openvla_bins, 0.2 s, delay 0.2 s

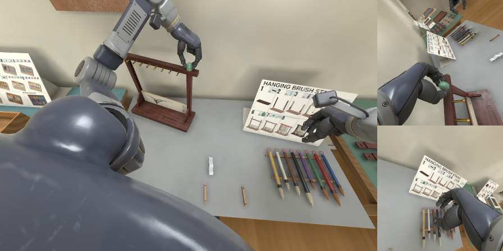R 359 25 379, -1 54 84, 55 -70 45, 28, tips 15 25 125, 24 68 126, 6 68 126, -10 40 66, -22 39 60. L 4 -254 523, 1 54 84, -100 -7 5, 15, tips 20 -30 124, 25 -63 126, 5 -58 124, -10 -43 56, -22 -41 51. Base. Head 34 57. Camera 674, 0 -54 -84

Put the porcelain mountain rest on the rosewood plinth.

128 128 128 128 128 128 74 128 128 128 128 128 128 128 128 128 128 128 128 128 128 128 128 127 128 128 130 131 1 128 128 128 128 128 128 128 128 128 128 128 128 128 128 128 128 128 128 128 128
